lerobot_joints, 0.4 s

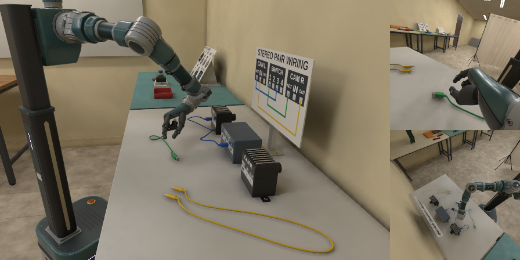R joints 70 86 -116 80 -90 105 25, 137 -596 65, -44 -32 -84, -86 42 29, 0, tips 24 54 119, 22 86 126, 5 40 64, -10 37 58, -21 38 54. Torso joints 739. Base. Camera -524 -1237 463, 72 59 -37, 63 -77 0
{"j1.pos": 70.0, "j2.pos": 86.4, "j3.pos": -115.6, "j4.pos": 79.8, "j5.pos": -90.2, "j6.pos": 104.8, "j7.pos": 25.0, "grip.pos": 0, "thumb_x.pos": 24.3, "thumb_y.pos": 53.7, "thumb_z.pos": 118.8, "index_x.pos": 21.5, "index_y.pos": 86.1, "index_z.pos": 126.0, "middle_x.pos": 5.1, "middle_y.pos": 40.3, "middle_z.pos": 63.9, "ring_x.pos": -9.7, "ring_y.pos": 37.5, "ring_z.pos": 58.5, "little_x.pos": -21.4, "little_y.pos": 37.8, "little_z.pos": 54.2, "t1.pos": 739.0, "forward.pos": 0.0, "left.pos": 0.0, "turn_left.pos": 0.0}

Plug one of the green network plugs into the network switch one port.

{"j1.pos": 68.7, "j2.pos": 85.6, "j3.pos": -116.4, "j4.pos": 78.9, "j5.pos": -90.9, "j6.pos": 102.7, "j7.pos": 23.7, "grip.pos": 0, "thumb_x.pos": 24.0, "thumb_y.pos": 54.2, "thumb_z.pos": 118.7, "index_x.pos": 21.3, "index_y.pos": 86.9, "index_z.pos": 125.7, "middle_x.pos": 5.0, "middle_y.pos": 40.3, "middle_z.pos": 63.8, "ring_x.pos": -10.3, "ring_y.pos": 37.1, "ring_z.pos": 59.2, "little_x.pos": -20.4, "little_y.pos": 37.4, "little_z.pos": 54.9, "t1.pos": 739.0, "forward.pos": -0.1, "left.pos": -0.2, "turn_left.pos": 0.0}
